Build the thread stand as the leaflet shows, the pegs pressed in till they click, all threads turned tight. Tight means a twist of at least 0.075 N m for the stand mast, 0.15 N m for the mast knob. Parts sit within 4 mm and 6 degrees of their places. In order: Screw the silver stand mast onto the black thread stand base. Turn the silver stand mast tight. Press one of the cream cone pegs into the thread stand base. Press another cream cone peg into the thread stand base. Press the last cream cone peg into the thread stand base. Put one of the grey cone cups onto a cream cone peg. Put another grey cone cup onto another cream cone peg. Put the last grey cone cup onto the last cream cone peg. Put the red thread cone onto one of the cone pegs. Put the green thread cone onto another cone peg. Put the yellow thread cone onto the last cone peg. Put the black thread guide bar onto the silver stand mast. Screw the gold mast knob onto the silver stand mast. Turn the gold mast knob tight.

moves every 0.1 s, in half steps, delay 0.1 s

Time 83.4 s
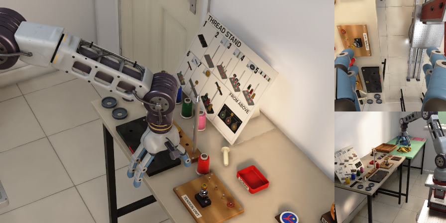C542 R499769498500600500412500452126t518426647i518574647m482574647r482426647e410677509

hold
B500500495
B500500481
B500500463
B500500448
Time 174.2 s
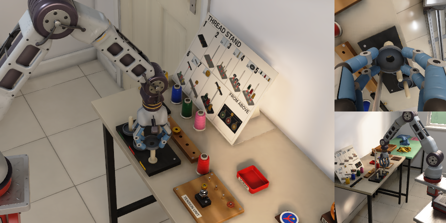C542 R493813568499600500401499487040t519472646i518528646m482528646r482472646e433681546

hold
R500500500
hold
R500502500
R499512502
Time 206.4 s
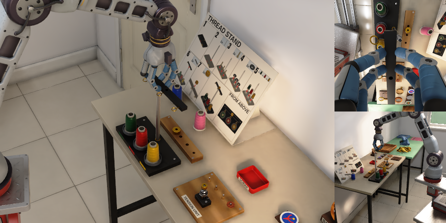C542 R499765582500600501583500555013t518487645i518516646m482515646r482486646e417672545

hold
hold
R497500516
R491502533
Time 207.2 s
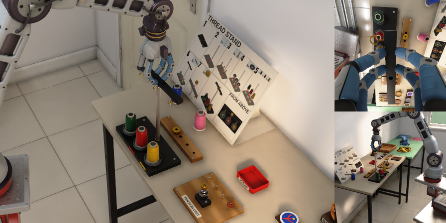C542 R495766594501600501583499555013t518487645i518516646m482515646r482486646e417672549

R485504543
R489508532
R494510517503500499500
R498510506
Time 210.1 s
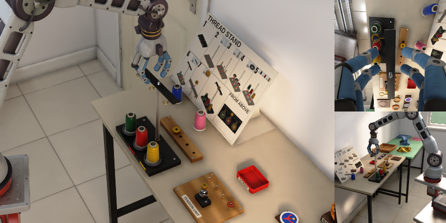C542 R494768601501600502583498556042t518471646i518529646m482529646r482471647e417674553

R558482522497476501500
R583516531497466501500
R591556525497464501500
R582586514500466500500
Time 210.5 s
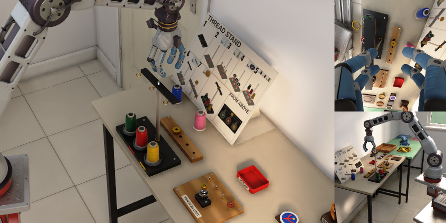C542 R509771607500600500569500573043t518470646i518530646m482530646r482470647e431685559

R560604497500476500500
R539614484500486500500
R520618473
R507618468501502498500
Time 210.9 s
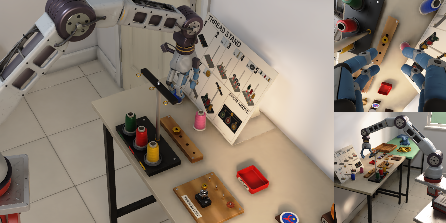C542 R519795604499600500559501581043t518470646i518530646m482530646r482470647e442696562

R498602470501506498500
R496580475501506498500
R495554484501504498500
R497530490500504500500
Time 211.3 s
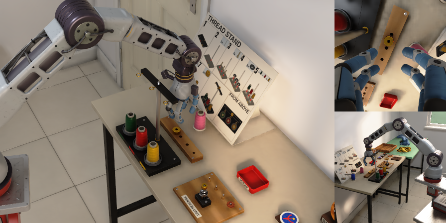C542 R518813599500600500562500579043t518470646i518530646m482530646r482470647e446700562

R498514495
hold
hold
R500518500
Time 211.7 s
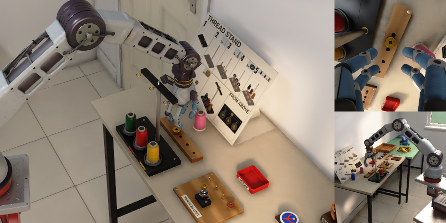C542 R518815598500600500563500578043t518470646i518530646m482530646r482470647e447701562

R500538500
R499550502
R499550502t500501500i500499500m500499500r500502500
R499550502t500505500i500495500m500495500r500505500
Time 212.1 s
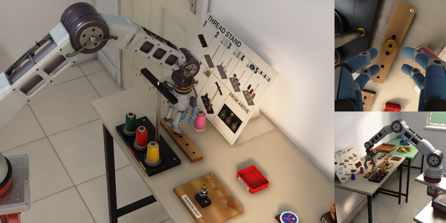C542 R518824598500600500563500578043t518470646i518530646m482530646r482471647e450706563

R500544500t500508500i500492500m500492500r500509500
R500530500t500510500i500489500m500489500r500511500
R500516500t500502499i500496499m500496499r500504499
R500508500t500509497i500486495m500486495r500514495
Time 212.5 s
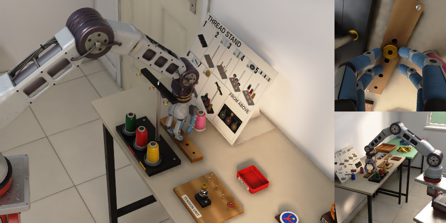C542 R518831598500600500563500578026t518479646i518521646m482520646r482480647e452709564

Rt500517494i500475490m500476490r500524490
Rt500522491i500470486m500471486r500529486
Rm500480491r500520490
Rt500522491i500469486r500516492
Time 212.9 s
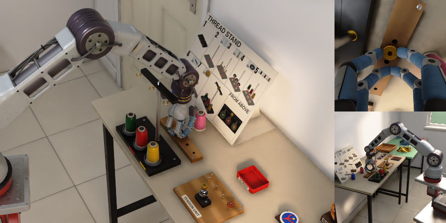C542 R518832598500600500563500578021t518481645i518518645m482505640r482495641e452710565

hold
R500496500m500484492
R500478500
R500454500500498500500
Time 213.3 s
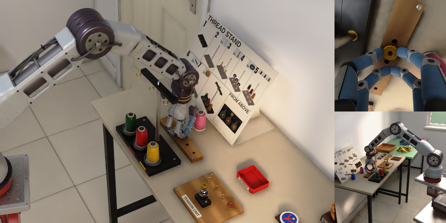C542 R518830598500600500563500578021t518482646i518519646m482505641r482495641e451709564

R504424506500484500500
R506400513500468500500
R507386522500444500500
R508380526500420500500
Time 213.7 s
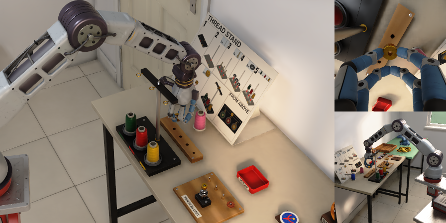C542 R519810601500600500542500591021t518482646i518519646m482505641r482495641e446700562

R499382527500402500500
R488388523500392500500
R479402518498388499500
R470412513498388499500
